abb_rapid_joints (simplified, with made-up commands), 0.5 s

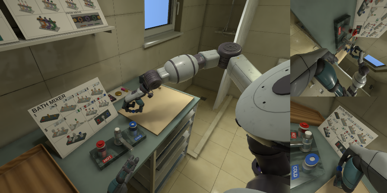R joints 149 45 -115 109 81 -45 36, 772 -89 907, 0 -1 -100, 83 56 0, 9, tips 24 37 133, 27 76 135, 8 55 86. L joints 26 28 21 137 108 -71 114, 503 179 972, 7 -85 52, -45 44 78, 119, tips 21 14 152, 30 -130 154, 6 -130 154. Torso joints 288. Base. Camera 236 388 1504, 56 -61 -56, -75 -67 -1
T_ROB_R: MoveAbsJ [148.7,44.6,-115.4,109.1,81.0,-44.6,36.3], v10, fine, tool0;
T_ROB_R: g_MoveTo 8.6;
T_ROB_R: Set_thumb [24.4,36.5,132.8];
T_ROB_R: Set_index [27.0,76.3,135.2];
T_ROB_R: Set_middle [8.3,54.7,85.8];
T_ROB_L: MoveAbsJ [26.2,27.6,21.0,136.7,108.4,-70.9,114.0], v10, fine, tool0;
T_ROB_L: g_MoveTo 119.0;
T_ROB_L: Set_thumb [21.4,13.6,151.9];
T_ROB_L: Set_index [29.9,-129.6,153.6];
T_ROB_L: Set_middle [5.8,-130.1,154.5];
Set_torso [288.2];
Set_base [0.0,0.0,0.0];

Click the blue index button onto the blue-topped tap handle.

T_ROB_R: MoveAbsJ [152.1,40.5,-113.4,116.9,77.2,-49.3,50.1], v200, fine, tool0;
T_ROB_R: g_MoveTo 5.7;
T_ROB_R: Set_thumb [24.8,38.3,132.2];
T_ROB_R: Set_index [26.8,75.2,134.6];
T_ROB_R: Set_middle [8.3,54.7,85.6];
T_ROB_L: MoveAbsJ [26.4,27.7,20.9,136.8,108.3,-70.8,114.2], v10, fine, tool0;
T_ROB_L: Set_thumb [21.4,13.5,151.9];
Set_torso [287.3];
Set_base [-0.1,0.1,0.0];
